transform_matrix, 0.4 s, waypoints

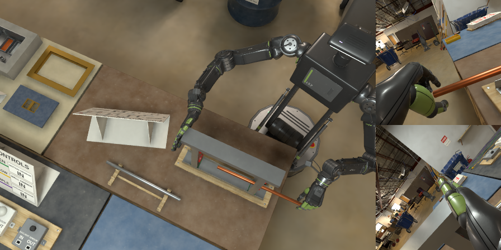R 686 -241 356, 35 94 0, 94 -35 0, 30, tips 56 104 74, 27 144 97, 4 154 102, -17 145 97, -39 121 88. L 542 256 119, 43 -13 -89, -86 -34 -37, 19, tips 15 -23 124, 15 -71 126, 7 -43 74, -10 -40 66, -21 -40 59. Base. Camera 1060 40 1710, -28 -25 -93, -66 75 0
right matrix: -0.002 0.937 0.350 0.686 -0.002 -0.350 0.937 -0.241 1.000 0.001 0.003 0.356; gripper: 0.030; thumb: 0.056 0.104 0.074; index: 0.027 0.144 0.097; middle: 0.004 0.154 0.102; ring: -0.017 0.145 0.097; little: -0.039 0.121 0.088
left matrix: 0.258 -0.864 0.432 0.542 -0.930 -0.344 -0.133 0.256 0.263 -0.368 -0.892 0.119; gripper: 0.019; thumb: 0.015 -0.023 0.124; index: 0.015 -0.071 0.126; middle: 0.007 -0.043 0.074; ring: -0.010 -0.040 0.066; little: -0.021 -0.040 0.059
base: 0.000 0.000 0.000

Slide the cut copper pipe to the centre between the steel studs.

right matrix: -0.002 0.937 0.350 0.686 -0.002 -0.350 0.937 -0.241 1.000 0.001 0.002 0.356; index: 0.027 0.143 0.098; little: -0.040 0.122 0.086
left matrix: 0.258 -0.864 0.432 0.540 -0.927 -0.347 -0.140 0.256 0.271 -0.364 -0.891 0.123; index: 0.014 -0.071 0.125; middle: 0.007 -0.044 0.074; little: -0.022 -0.040 0.059
